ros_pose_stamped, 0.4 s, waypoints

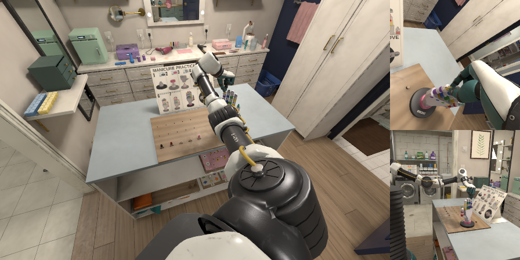R 418 -729 234, -18 -12 -98, -11 -98 14, 0, tips 16 42 124, 17 54 125, 7 45 63, -11 43 56, -22 42 50. Base. Head -48 46. Camera 56 -66 677, 45 -51 -73, -74 -67 1
pose: {position: {x: 0.4176, y: -0.7293, z: 0.2341}, orientation: {x: 0.992, y: -0.061, z: -0.088, w: 0.065}}
gripper: {position: 0.0000}
thumb: {thumb_x: 0.0160, thumb_y: 0.0416, thumb_z: 0.1239}
index: {index_x: 0.0170, index_y: 0.0535, index_z: 0.1253}
middle: {middle_x: 0.0068, middle_y: 0.0451, middle_z: 0.0629}
ring: {ring_x: -0.0105, ring_y: 0.0433, ring_z: 0.0557}
little: {little_x: -0.0220, little_y: 0.0416, little_z: 0.0505}
base: {forward: 0.0000, left: 0.0000, turn_left: 0.000}
head: {pan: -0.836, tilt: 0.799}

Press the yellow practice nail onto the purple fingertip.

pose: {position: {x: 0.4164, y: -0.7309, z: 0.2308}, orientation: {x: 0.992, y: -0.061, z: -0.088, w: 0.065}}
thumb: {thumb_x: 0.0184, thumb_y: 0.0513, thumb_z: 0.1206}
index: {index_x: 0.0185, index_y: 0.0429, index_z: 0.1212}
middle: {middle_x: 0.0068, middle_y: 0.0443, middle_z: 0.0634}
ring: {ring_x: -0.0103, ring_y: 0.0427, ring_z: 0.0557}
little: {little_x: -0.0215, little_y: 0.0416, little_z: 0.0504}
head: {pan: -0.833, tilt: 0.799}
